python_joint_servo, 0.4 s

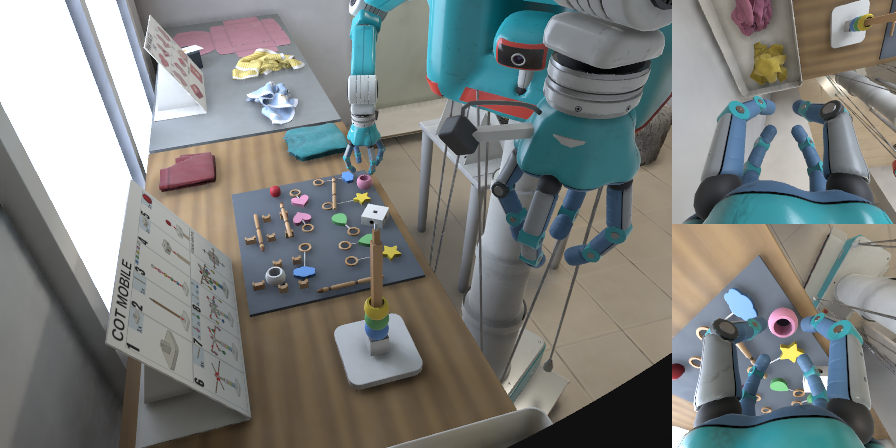R joints -38 60 -22 132 -151 67 152, 93 -389 78, 0 0 -100, 40 92 0, 53, tips 0 -33 123, 33 0 123, 0 33 123, -33 0 123. L joints 96 39 -70 43 -86 103 -65, 604 256 495, 0 0 -100, 0 -100 0, 30, tips 0 22 123, 22 0 123, 0 -22 123, -22 0 123. Torso joints 636. Base. Camera 946 348 771, -55 -56 -62, -68 73 -6
right.servo_j([-0.670, 1.052, -0.387, 2.297, -2.632, 1.169, 2.647])
right.gripper.move(0.053)
right.move_thumb(0.000, -0.033, 0.123)
right.move_index(0.033, 0.000, 0.123)
right.move_middle(0.000, 0.033, 0.123)
right.move_ring(-0.033, 0.000, 0.123)
left.servo_j([1.681, 0.678, -1.216, 0.757, -1.506, 1.798, -1.131])
left.gripper.move(0.030)
left.move_thumb(0.000, 0.022, 0.123)
left.move_index(0.022, 0.000, 0.123)
left.move_middle(0.000, -0.022, 0.123)
left.move_ring(-0.022, 0.000, 0.123)
torso.move(0.636)
base.move(0.000, 0.000, 0.000)

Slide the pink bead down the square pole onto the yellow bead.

right.servo_j([-0.634, 0.942, -0.422, 2.147, -2.676, 1.118, 2.562])
left.servo_j([1.680, 0.679, -1.216, 0.758, -1.506, 1.797, -1.130])
